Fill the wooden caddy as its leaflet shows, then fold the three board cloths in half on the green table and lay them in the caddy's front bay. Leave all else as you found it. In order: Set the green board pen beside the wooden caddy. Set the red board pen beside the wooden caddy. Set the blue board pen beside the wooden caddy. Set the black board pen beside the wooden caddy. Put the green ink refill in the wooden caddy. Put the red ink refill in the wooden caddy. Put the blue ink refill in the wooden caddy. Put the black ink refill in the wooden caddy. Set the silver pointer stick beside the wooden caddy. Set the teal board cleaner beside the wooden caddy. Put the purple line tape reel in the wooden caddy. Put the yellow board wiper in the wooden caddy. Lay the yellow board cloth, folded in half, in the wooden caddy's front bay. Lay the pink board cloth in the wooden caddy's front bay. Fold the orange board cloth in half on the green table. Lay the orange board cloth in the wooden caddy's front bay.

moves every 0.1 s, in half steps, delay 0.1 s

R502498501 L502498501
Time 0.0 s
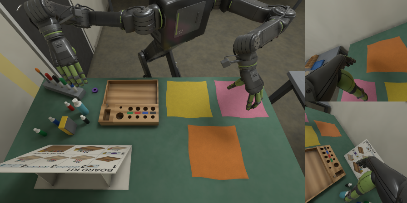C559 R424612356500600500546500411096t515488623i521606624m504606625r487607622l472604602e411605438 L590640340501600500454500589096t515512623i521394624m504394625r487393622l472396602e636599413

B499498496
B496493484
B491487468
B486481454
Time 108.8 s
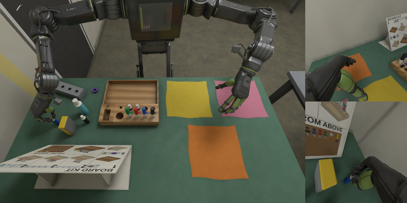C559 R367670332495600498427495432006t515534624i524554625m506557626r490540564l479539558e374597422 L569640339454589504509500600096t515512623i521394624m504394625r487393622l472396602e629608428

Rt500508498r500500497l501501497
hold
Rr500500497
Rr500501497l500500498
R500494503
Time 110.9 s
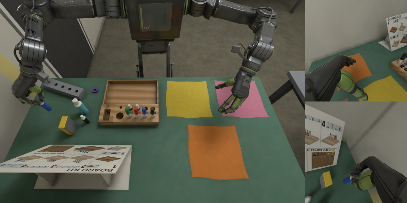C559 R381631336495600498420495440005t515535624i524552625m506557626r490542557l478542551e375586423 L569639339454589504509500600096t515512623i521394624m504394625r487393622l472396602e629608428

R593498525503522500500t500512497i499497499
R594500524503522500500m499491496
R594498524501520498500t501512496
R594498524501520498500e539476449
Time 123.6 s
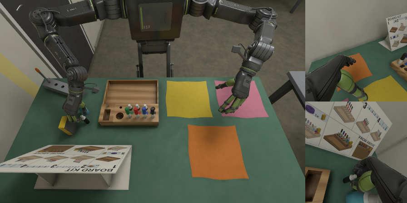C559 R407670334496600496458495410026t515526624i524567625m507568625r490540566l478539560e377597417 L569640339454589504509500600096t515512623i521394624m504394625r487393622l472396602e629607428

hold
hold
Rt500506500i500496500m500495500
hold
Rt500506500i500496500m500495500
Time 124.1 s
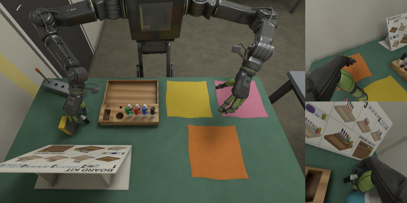C559 R407670334496600496458495410021t515529625i524565625m507565625r490540566l478539560e377597417 L569640339454589504509500600096t515512623i521394624m504394625r487393622l472396602e629607428

Rt500505500i500495500m500495500
Rt500505500m500495500
Rt500505500i500495500m500495500
Rt500500499i500495500m500499500
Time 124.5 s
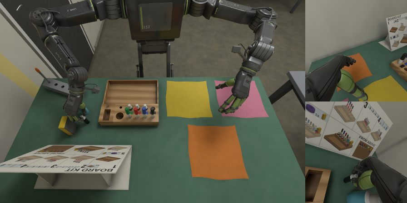C559 R407670334496600496458495410010t515535625i524560625m507560626r490540566l478539560e377597417 L569640339454589504509500600096t515512623i521394624m504394625r487393622l472396602e629607428

Rt500500499i500495500
Ri500495500
Ri500495500
Rt500503499i499499499m500498499
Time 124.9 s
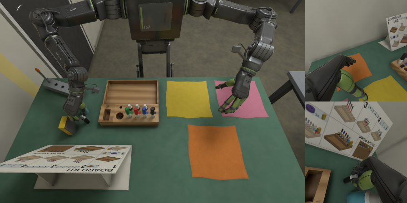C559 R407670334496600496458495410008t515534624i524555626m507559626r490540566l478539560e377597417 L569640339454589504509500600096t515512623i521394624m504394625r487393622l472396602e629607428

Rt501507498i499498498m499496498r500501498l501500498
Rt501508498i499498498m499495498r500500497
Ri499497499r500500497l501500497
Rr500500497
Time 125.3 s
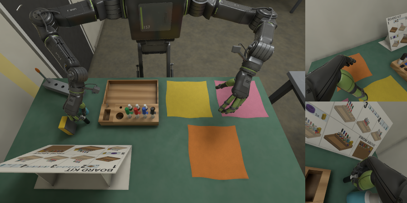C559 R407670334496600496458495410006t515535624i524554625m506558625r490540564l479539558e377597417 L569640339454589504509500600096t515512623i521394624m504394625r487393622l472396602e629607428

Rt500506498r500500497l501500497
Rr500500497
hold
Rr500501497l500501498
R499494502
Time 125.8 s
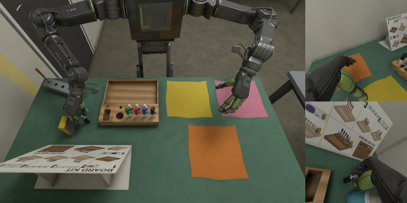C559 R407670334496600496458495410006t515535624i523554625m506558625r490540560l479539554e377597417 L569640339454589504509500600096t515512623i521394624m504394625r487393622l472396602e629607428

R499488502
R500474503r500501499l500501499
R502458501
R502446501e497478510
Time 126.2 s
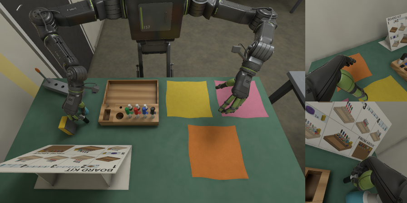C559 R407666334496600496458495410006t515535624i523554625m506558625r490541558l479541552e376595419 L569640339454589504509500600096t515512623i521394624m504394625r487393622l472396602e629607428

R500438503t499506498r499501499l500501499
R500432503
R499432502
R500434500
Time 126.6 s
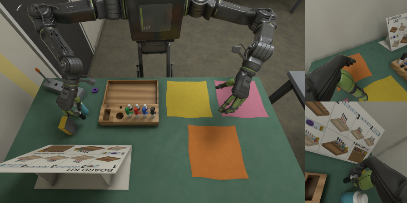C559 R407655334496600496458495410006t514535624i523554625m506558625r490542557l478542552e376592421 L569639339454589504509500600096t515512623i521394624m504394625r487393622l472396602e629608428

R502432501
R505432504
R514434505
R526446509500506500500e509474487
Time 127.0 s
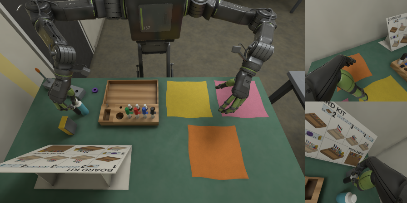C559 R407638334496600496457495410006t514535624i523554625m506558625r490542557l478542551e376588422 L569640339454589504509500600096t515512623i521394624m504394625r487393622l472396602e629608428

R536462511500518500500e518468476
R548478515500528500500
R559492521502532501500
R566494521500534500500
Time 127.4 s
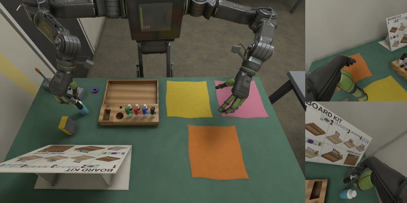C559 R415632336496600497447495415006t514535624i523553625m506558625r490542557l478542551e379583417 L569640339455589504509500600096t515512623i521394624m504394625r487393622l472396602e629608428

R570496523500534500500t500508498m500495498r500501499
R570498523500534500500t500510497
R571500522500534500500i499497499m500494498e560472442
R569498521500534500500e564472445
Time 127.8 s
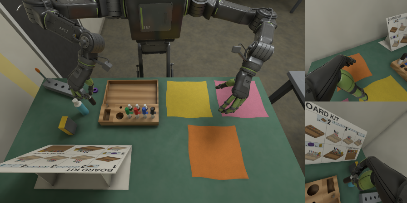C559 R430631341495600497427495432005t514536624i523554625m506558625r490543556l478542551e389578406 L569640339454589504509500600096t515512623i521394624m504394625r487393622l472396602e629608428

R566498521501534498500e570468452
R563498519501534498500m500494497e577460459
R561496515500534500500e582456466
R567498514500532500500e585464468
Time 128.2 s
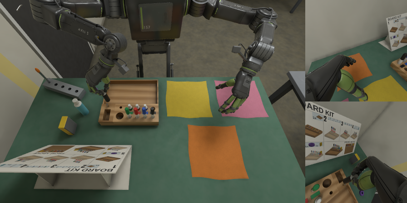C559 R445632345496600499412496453005t514536624i523554625m506558626r490543556l478542551e404570395 L569640339454589504509500600096t515512623i521394624m504394625r487393622l472396602e629608428

R573498511500528500500e591470470
R580498509500524500500e598470475
R590498506500520500500e602478478
R593498501500518500500e602496478
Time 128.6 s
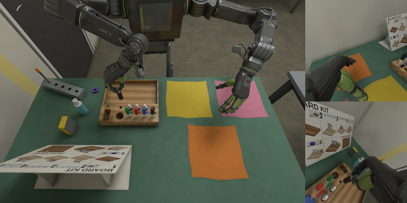C559 R464632348495600500403495475005t514536624i523554625m506558625r490543556l478542551e430562388 L569639339454589504509500600096t515512623i521394624m504394625r487393622l472396602e629608428

R594498497500518500500e598512477
R592504495500520500500e599522480
R588512495500522500500e594544477
R575528495500518500500e573566474
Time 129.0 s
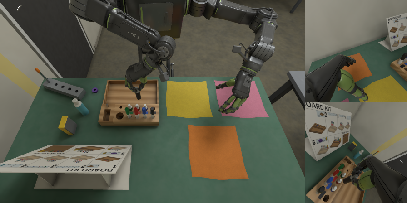C559 R483632347494600501401494488005t514536624i523554625m506558625r490543556l478542551e447564385 L569639339454589504509500600096t515512623i521394624m504394625r487393622l472396602e629607428

R554544497e546576474
R533556499498502499500e524576478
R514562501t499508497i500498499e509572481
R503562502t499506499i500499500m500495498e503564485
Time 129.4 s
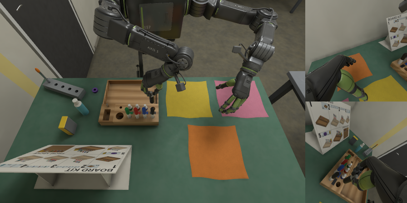C559 R496643346494600502400494497005t514536624i523554625m506558625r490543556l478542551e459583379 L569640339454589504509500600096t515512623i521394624m504394625r487393622l472396602e629608428

R500556503e500554490
R499544502e502540494
R499528502t500507498
R498514503
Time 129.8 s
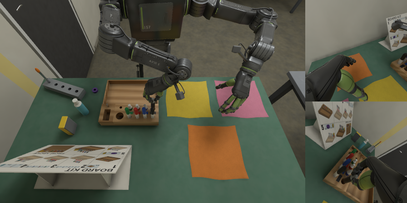C559 R497654346494600502400494497006t514535624i523554625m506558625r490543556l478542551e458591377 L569640339454589504509500600096t515512623i521394624m504394625r487393622l472396602e629608428

hold
hold
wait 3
R496498502
hold
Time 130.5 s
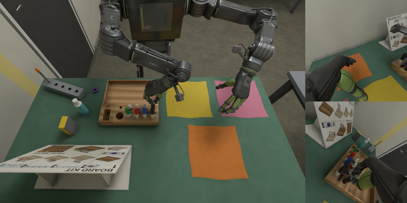C559 R497656346494600501400494497006t514535624i523554625m506558625r490543556l478542551e458592377 L569640339454589504509500600096t515512623i521394624m504394625r487393622l472396602e629608428

hold
hold
R497498500
R497500500503500500500
R497502500
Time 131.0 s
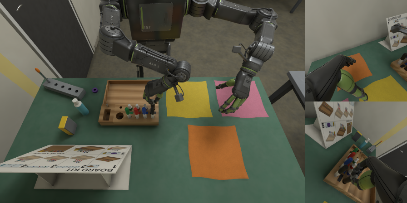C559 R496656346494600502400494497006t514535624i523554625m506558625r490543556l478542551e458592377 L569640339454589504509500600096t515512623i521394624m504394625r487393622l472396602e629608428

R498502499
hold
R499502502
R498506503
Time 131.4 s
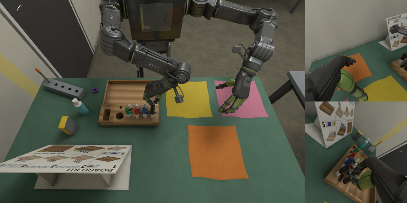C559 R497657346494600503400495496006t514535624i523554625m506558625r490543556l478542551e459593377 L569640339454589504509500600096t515512623i521394624m504394625r487393622l472396602e629608428

R498508503
R498512503e501518498
R499516502e501526498
R499516502
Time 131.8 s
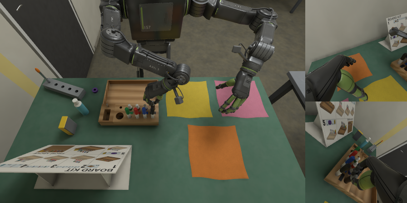C559 R497660346494600503400495496006t514535624i523554625m506558625r490543556l478542551e459595377 L569640339454589504509500600096t515512623i521394624m504394625r487393622l472396602e629608428

R498516503
R498516503
R498516503e500522500
R499514502e504522498
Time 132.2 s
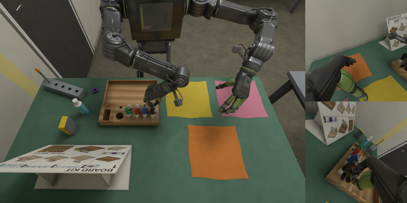C559 R497664346494600503400494496006t514535624i523554625m506558625r490543556l478542551e459599377 L569640339454589504509500600096t515512623i521394624m504394625r487393622l472396602e629608428

R497510500e504518501
R499506502
hold
R498500503
